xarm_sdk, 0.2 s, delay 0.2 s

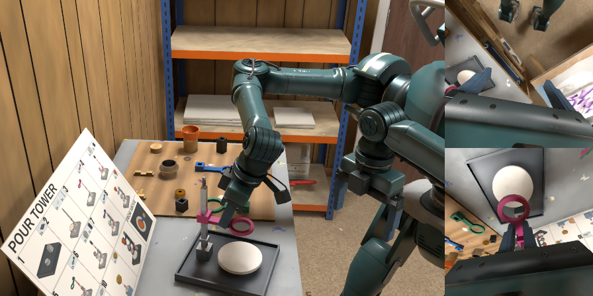R 517 -214 133, 19 -28 -94, 82 58 0, 17. L 352 6 197, 0 0 -100, 0 100 0, 110. Base. Camera 1010 422 754, -53 -70 -49, -80 60 1
right.set_servo_cartesian([517.2, -214.3, 132.5, -179.9, 19.7, 125.4])
right.set_gripper_position(128)
left.set_servo_cartesian([352.5, 6.2, 197.5, 180.0, 0.0, 180.0])
left.set_gripper_position(850)
base.move(0.0, 0.0, 0.0)

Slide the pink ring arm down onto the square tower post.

right.set_servo_cartesian([516.0, -213.5, 94.4, -179.8, 19.4, 125.4])
right.set_gripper_position(3)
left.set_servo_cartesian([352.2, 6.4, 197.6, 180.0, 0.0, 180.0])
